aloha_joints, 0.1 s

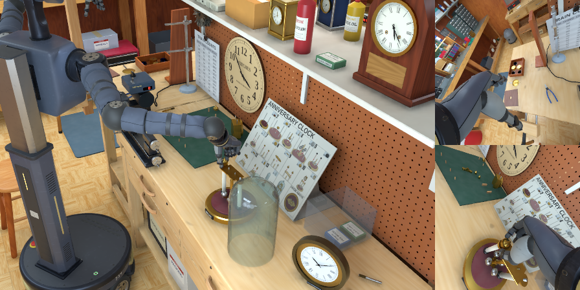R joints 97 131 -97 65 121 -73 -72, 85 -764 177, 0 0 -100, 100 0 0, 16, tips 15 25 124, 15 69 126, 6 43 72, -10 40 66, -21 38 58. L joints 108 43 -71 102 78 -99 56, 540 175 456, 0 0 -100, -100 0 0, 96, tips 15 12 123, 21 -106 124, 4 -106 125, -13 -107 122, -28 -104 102. Torso joints 719. Base. Camera -1114 -1381 1111, 74 40 -54, 48 -88 0
[1.885, 0.744, -1.237, 1.778, 1.354, -1.720, 0.978, 1.00, 0.015, 0.012, 0.123, 0.021, -0.106, 0.124, 0.004, -0.106, 0.125, -0.013, -0.107, 0.122, -0.028, -0.104, 0.102, 1.701, 2.285, -1.693, 1.131, 2.118, -1.267, -1.259, 0.17, 0.015, 0.025, 0.124, 0.015, 0.069, 0.126, 0.006, 0.043, 0.072, -0.010, 0.040, 0.066, -0.021, 0.038, 0.058, 0.719, 0.000, 0.000, 0.000]

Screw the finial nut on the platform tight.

[1.885, 0.744, -1.237, 1.778, 1.354, -1.719, 0.977, 1.00, 0.015, 0.012, 0.123, 0.021, -0.106, 0.124, 0.004, -0.106, 0.125, -0.013, -0.107, 0.122, -0.028, -0.104, 0.102, 1.737, 2.128, -1.707, 0.875, 2.138, -1.558, -1.644, 0.17, 0.015, 0.025, 0.124, 0.015, 0.068, 0.126, 0.006, 0.044, 0.073, -0.010, 0.040, 0.066, -0.021, 0.038, 0.059, 0.719, 0.000, 0.000, 0.000]
